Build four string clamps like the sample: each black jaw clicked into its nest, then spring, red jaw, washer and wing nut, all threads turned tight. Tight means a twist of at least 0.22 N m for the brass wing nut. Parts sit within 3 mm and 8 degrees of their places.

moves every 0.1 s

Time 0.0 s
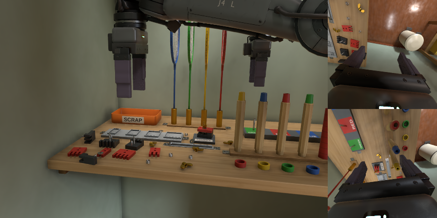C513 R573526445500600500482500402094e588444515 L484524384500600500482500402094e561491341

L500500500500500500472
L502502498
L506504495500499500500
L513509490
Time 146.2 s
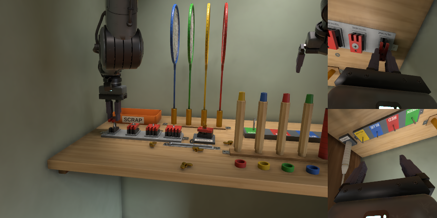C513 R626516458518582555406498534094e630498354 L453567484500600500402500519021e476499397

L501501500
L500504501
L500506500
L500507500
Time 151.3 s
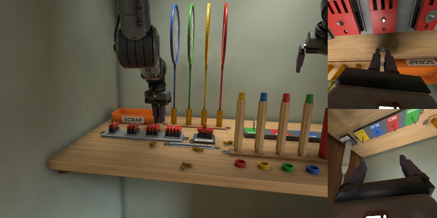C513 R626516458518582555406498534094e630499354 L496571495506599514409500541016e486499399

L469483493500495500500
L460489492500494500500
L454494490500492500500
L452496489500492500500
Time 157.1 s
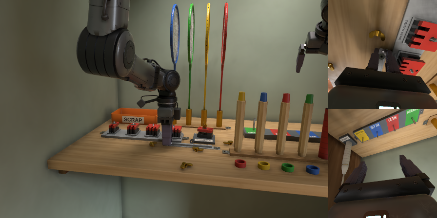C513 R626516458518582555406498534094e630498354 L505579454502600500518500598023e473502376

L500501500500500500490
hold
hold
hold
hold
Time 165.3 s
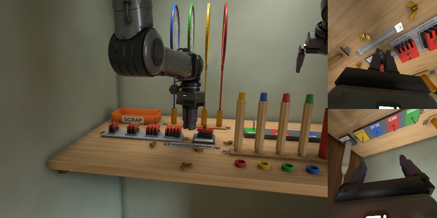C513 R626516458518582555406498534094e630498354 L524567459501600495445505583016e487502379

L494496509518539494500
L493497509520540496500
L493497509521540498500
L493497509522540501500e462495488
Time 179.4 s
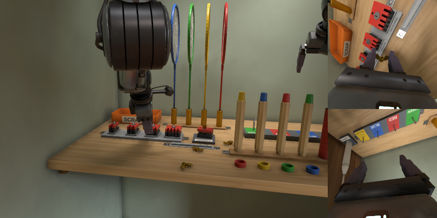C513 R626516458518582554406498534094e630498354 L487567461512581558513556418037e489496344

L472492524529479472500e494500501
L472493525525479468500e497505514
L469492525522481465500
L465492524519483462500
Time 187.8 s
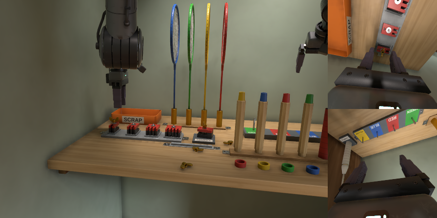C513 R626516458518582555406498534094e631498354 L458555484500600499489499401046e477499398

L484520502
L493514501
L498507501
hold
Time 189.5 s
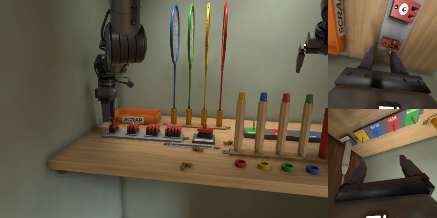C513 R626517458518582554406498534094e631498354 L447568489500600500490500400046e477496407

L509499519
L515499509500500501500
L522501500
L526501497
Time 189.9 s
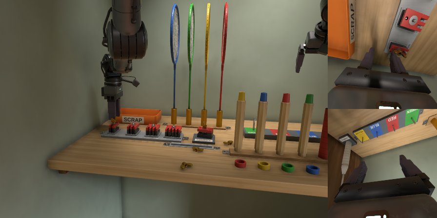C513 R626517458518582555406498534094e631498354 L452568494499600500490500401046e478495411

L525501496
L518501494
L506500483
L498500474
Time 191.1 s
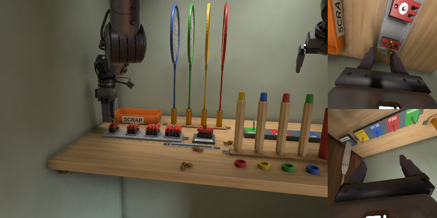C513 R626517458518582554406498534094e631498354 L447568488500600499490499400046e477496407

L509499520
L515499509
L522501500
L527501497
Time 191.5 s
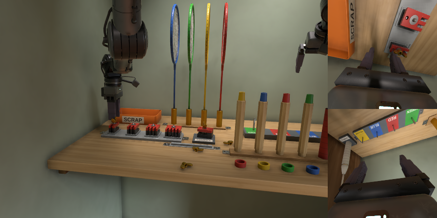C513 R626517458518582555406498534094e631498354 L452568494499600500490500401046e478494411

L525501496
L518501493
L507500483
L499500474
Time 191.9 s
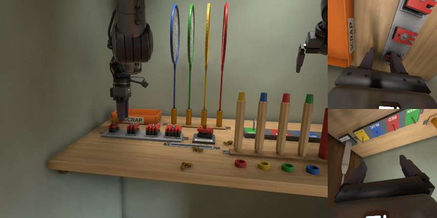C513 R626516458518582555406498534094e631498354 L460568491499600500490500401045e482497405

L491501480
L485501491
L478499501
L473499503500500500500
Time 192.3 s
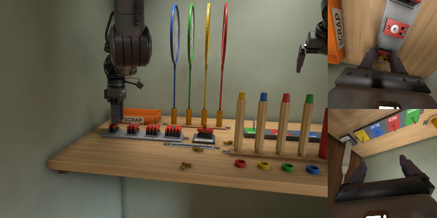C513 R626516458518582555406498534094e631498354 L455569486500600500490500400046e480498402

L475499504
L482500507
L493500517
L501499525
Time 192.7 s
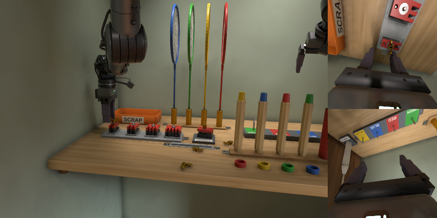C513 R626517458518582554406498534094e631498354 L447569489500600499490499400046e477496407

L509499521
L515499510
L522501500
L527501496
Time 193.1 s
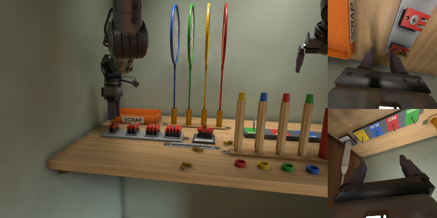C513 R626516458518582555406498534094e631498354 L452568495499600500490500401046e479494411

L525501495
L518501496
L508500498
L502500499
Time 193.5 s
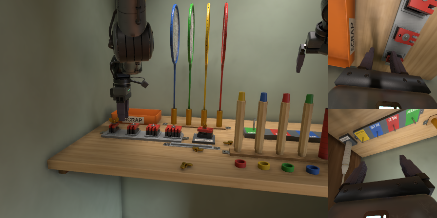C513 R626516458518582554406498534094e631498354 L460569493499600500490500401046e482496408

hold
hold
L499500486
L497500474
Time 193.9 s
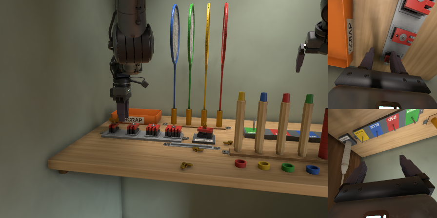C513 R626516458518582555406498534094e631498354 L461568490500600500490500401045e482497406

L490501477
L484501490
L479500501
L474499504
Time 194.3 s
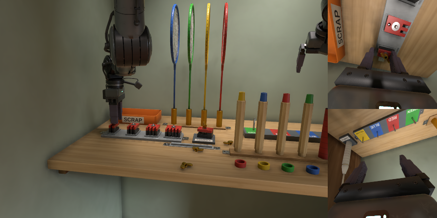C513 R626516458518582555406498534094e631498354 L454569486500600500490500400046e481498402

L475499504
L482500506
L494500516
L502499526
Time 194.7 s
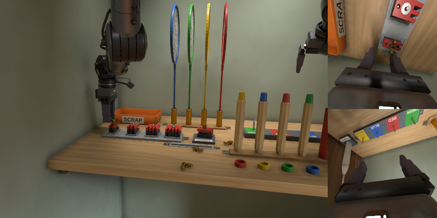C513 R626517457518582554406498534094e631498354 L447569490500600499490499401046e478496407

L509499521
L515499510
L522501499
L527501496e507505490
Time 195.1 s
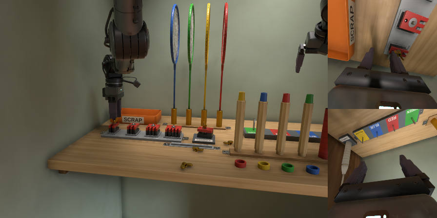C513 R626517458518582555406498534094e631498354 L454568494499600500490500401046e479494411

L525501496
L517501494
L507500484
L499500474
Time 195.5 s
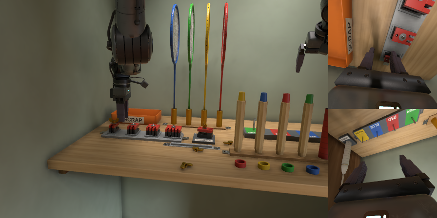C513 R626516458518582555406498534094e631498354 L460568490499600500490500401045e481497405

L491501479
L485502490
L478500501
L473499503
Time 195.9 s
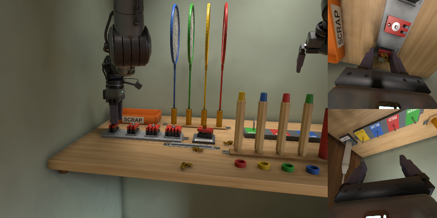C513 R626516458518582555406498534094e631498354 L454569486500600500490500400046e480498401

L475499504
L484500503
L500500496
L512500489
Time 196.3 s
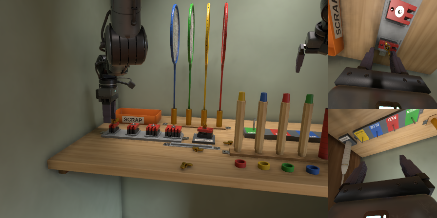C513 R626516458518582555406498534094e631498354 L449569485500600500490500401046e478498403

L514501489
L511500495
L505499499
hold
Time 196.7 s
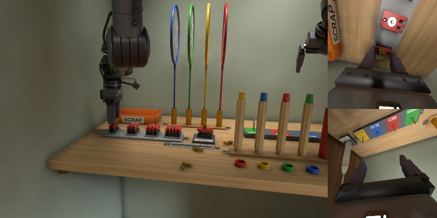C513 R626516458518582555406498534094e631498354 L453569483500600500490500401046e480499399

hold
L500501500500500500460
L500500501500500500460
L500500501500500500460
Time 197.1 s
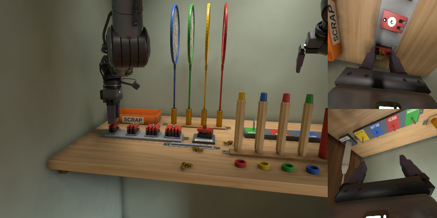C513 R626516458518582555406498534094e631498354 L453569483500600500490500401034e480499399

L500500500500500500460
L500500500500500500473
hold
hold
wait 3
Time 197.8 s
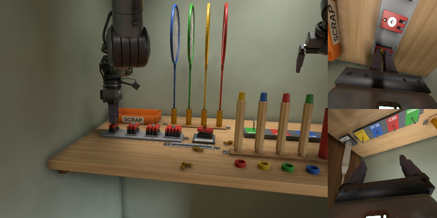C513 R626516458518582555406498534094e631498354 L453569483500600500490500400012e480499399

L500500500500511500500
L500500500500521500500
L500500500500525500500
L500500500500525500500
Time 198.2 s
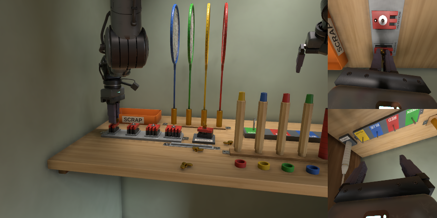C513 R626516458518582555406498534094e631498354 L453569483500600500461500408012e479499398

L500500500500525500500
L500500500500525500500
L500500500500525500500
L500500500499525500500
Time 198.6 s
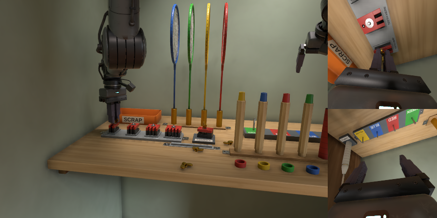C513 R626516458518582555406498534094e631498354 L453569483500600500430500429012e478499397

L500500500499526500500
L500500499500525500500
L500500499500519500500
L500500499499512500500
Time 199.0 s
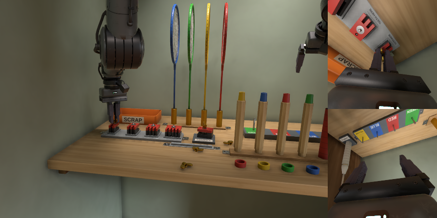C513 R626516458518582555406498534094e631498354 L453569483500600500411500454012e477499397

L500500499499510500500
L500500499500510500500
L500500499500509500500
L500500499499510500500
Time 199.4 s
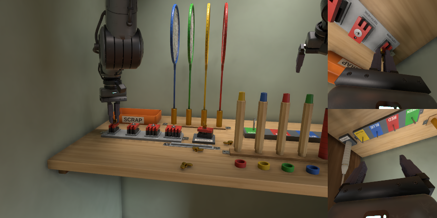C513 R626516458518582555406498534094e631498354 L453569483500600500407500463013e476499397

L500500499500500500500
hold
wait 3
L500500499500499500520
hold
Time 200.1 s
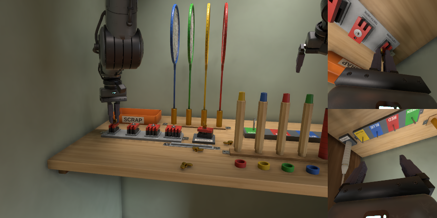C513 R626516458518582555406498534094e631498354 L453569483500600501407500464012e476499396

hold
hold
hold
hold
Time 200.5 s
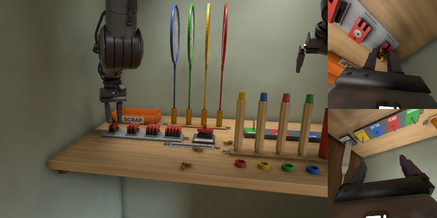C513 R626516458518582555406498534094e631498354 L453569483500600501407500463032e476499396

L500500501
L501497500
L502493498
L507491492500499500500
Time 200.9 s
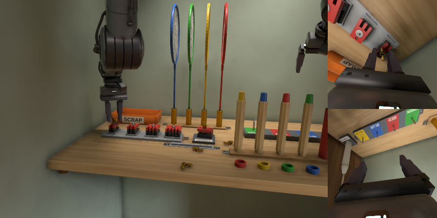C513 R626516458518582555406498534094e631498354 L454567482500600501407500463032e477500396

L514491484500498500521
L522494475499498500500
L529499468499498500500
L533502463500497500500
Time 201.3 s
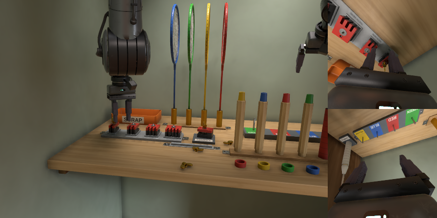C513 R626516458518582555406498534094e631498354 L464565470500600500409500460045e481502384

L534504461500496500500
L534504461500497500500
L534504462500497499500
L534504462499496499500
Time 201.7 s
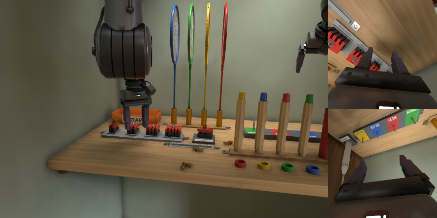C513 R626516458518582554406498534094e631498354 L480566453500600500411500455053e484502365

L534505462499496500500
L534505462500497500500
L534504461500497500500
L535504461500497500500
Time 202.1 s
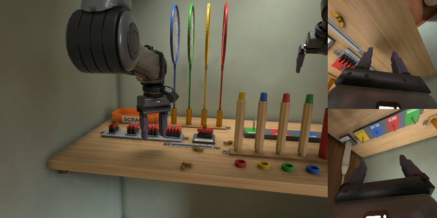C513 R626517458518582554406498534094e631498354 L495568435499600500413500450053e478498350

L534504462500497499500
L534504463500497499500
L535504462499496500500
L532504464499497500500
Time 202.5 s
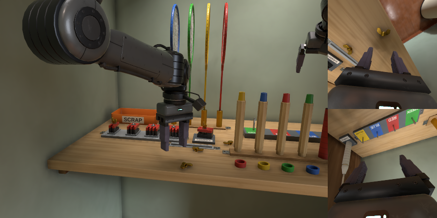C513 R626516458518582554406498534094e631498354 L511570418500600500416499445053e466494344

L528503469500498499500
L522502476500498499500
L514502484
L507501492500499500500
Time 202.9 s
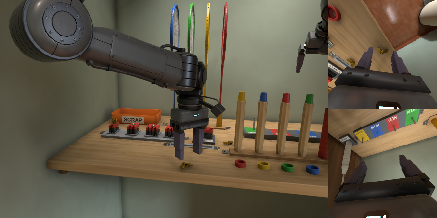C513 R626516458518582555406498534094e631498354 L519571409500600500418500443053e459493346

hold
hold
hold
L500503500
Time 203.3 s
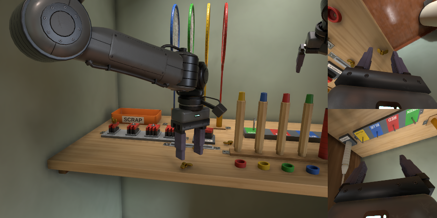C513 R626516458518582555406498534094e631498354 L519571409500600500418500443053e459493347

L500507500
L500512500
L500516500
L500516500
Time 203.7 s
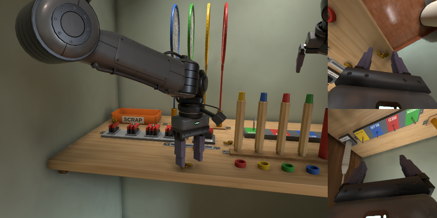C513 R626516458518582555406498534094e631498354 L519577409500600500418500443053e462494345

L500513499
L500509499
L499506500
hold
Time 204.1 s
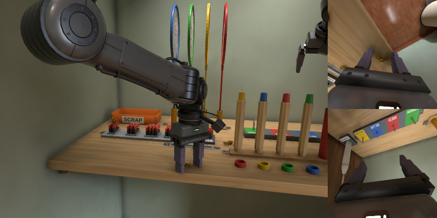C513 R626516458518582555406498534094e631498354 L519581408500600500418500443053e465494345

L500500501500500500460
L501500500500500500460
L501500500500500500460
hold
hold
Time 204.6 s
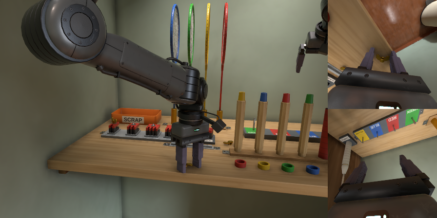C513 R626516458518582555406498534094e631498354 L519581409500600500418500443045e465494345

L499500500500500500462
L500499500
L500494501
L498489503501498499500
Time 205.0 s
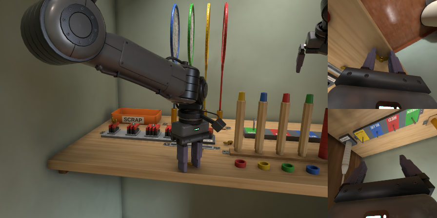C513 R626516458518582555406498534094e631498354 L519580409500600500418500443037e464494345

L494486510505493498500
L489484518510487496500e493492487
L484486530516479492500e505488473
L478489539520473488500e522486463
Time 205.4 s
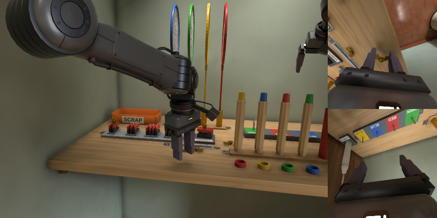C513 R626516458518582555406498534094e631498354 L514573417506599515432515429037e464491338

L475491543522470484500e531487465
L472492545522468480500e529490476
L471493545520468476500e521496490
L473493544518470473500e514502501
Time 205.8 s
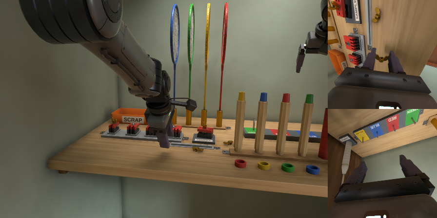C513 R626516458518582555406498534094e631498354 L503570437517585550480553418037e476487328

L474492543517472469500
L475491542516474467500
L475491540514476465500
L476491539513478463500
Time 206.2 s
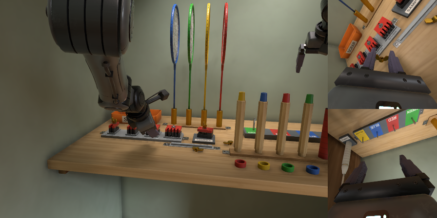C513 R626516458518582555406498534094e631498354 L491566455527558577542565436037e479491334

L475491538513480462500
L475491536513482462500
L476491534513484462500
L477492532513485463500
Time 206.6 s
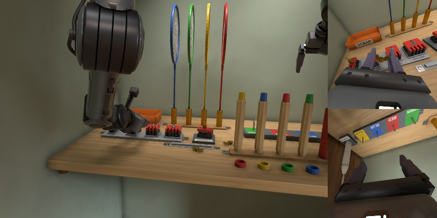C513 R626516458518582555406498534094e631498354 L480562471527524593587535466037e480498350

L480495527511488469500
L484498520508491476500
L489501512505494484500
L495503506503497492500e501502516
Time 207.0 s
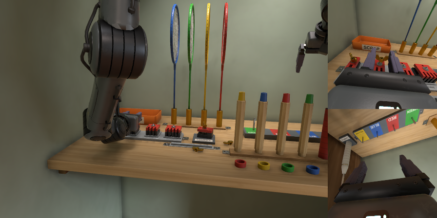C513 R626516458518582555406498534094e631498354 L473561480518502598598502482037e480501364

Le502501509
hold
hold
L500501500
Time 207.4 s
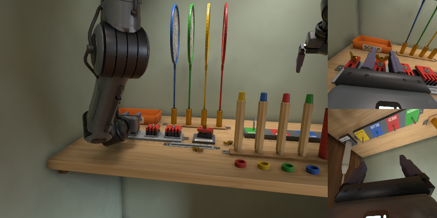C513 R626516458518582555406498534094e631498354 L473561481517501598598500483037e481502366

L500501500
L500501500
L500503500
L500505500
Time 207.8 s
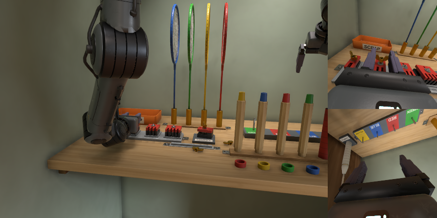C513 R626516458518582555406498534094e631498354 L473562481518501598598500482037e480502367

L500505500
hold
L500500500500500500500
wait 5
L500500500500500499510
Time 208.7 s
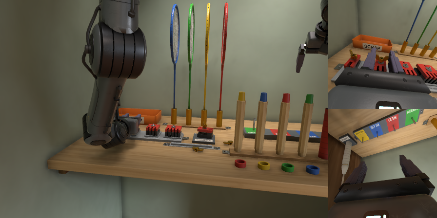C513 R626516458518582555406498534094e631498354 L473563481518500598598501482037e479502368

hold
hold
hold
hold
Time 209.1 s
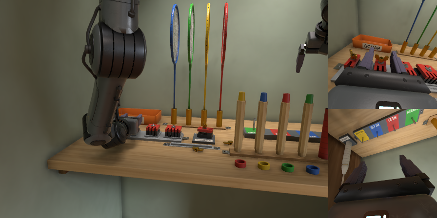C513 R626516458518582555406498534094e631498354 L473563481518500598598500482047e479502368

L500495500
L500487500
L500477500
L500468500
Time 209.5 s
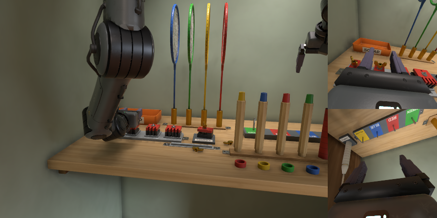C513 R626516458518582555406498534094e631498354 L473556481518500598598500482047e483501364

L500469500
L500477500
L499487500
L499495500500500500500
